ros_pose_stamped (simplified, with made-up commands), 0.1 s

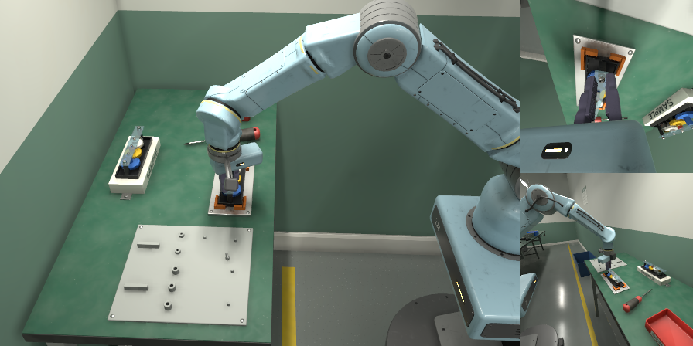R 659 -58 61, 1 0 -100, 90 43 0, 14. Base. Camera 555 698 741, 3 -76 -65, -100 -4 0
pose: {position: {x: 0.6588, y: -0.0578, z: 0.0612}, orientation: {x: 0.534, y: 0.845, z: 0.001, w: 0.003}}
gripper: {position: 0.0137}
base: {forward: 0.0000, left: 0.0000, turn_left: 0.000}

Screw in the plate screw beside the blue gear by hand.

pose: {position: {x: 0.6573, y: -0.0557, z: 0.0614}, orientation: {x: 0.322, y: 0.947, z: 0.002, w: 0.002}}
